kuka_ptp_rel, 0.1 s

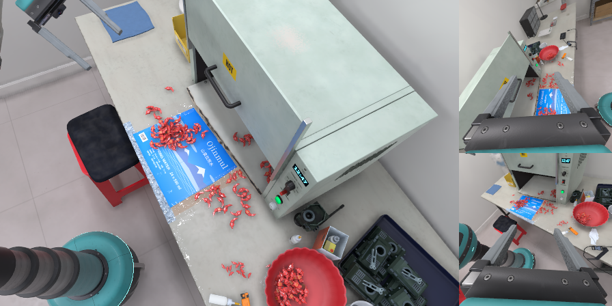R joints 68 47 -35 98 -63 89 -16, 402 -86 1215, -1 80 -59, 93 -21 -29, 80. L joints 119 133 -60 113 -55 89 -46, 179 452 1281, 86 -23 -46, -41 -84 -34, 80. Torso joints 301. Camera 507 121 1699, -6 41 -91, 96 28 6

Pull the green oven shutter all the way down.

R: PTP_REL {A1 -0.25, A2 -0.11, A3 0.39, A4 0.08, A5 -0.16, A6 0.20, A7 0.10}
L: PTP_REL {A1 0.10, A2 0.03, A3 0.00, A4 0.05, A5 -0.01, A6 0.07, A7 0.03}
SET_torso({t1 -7.7})
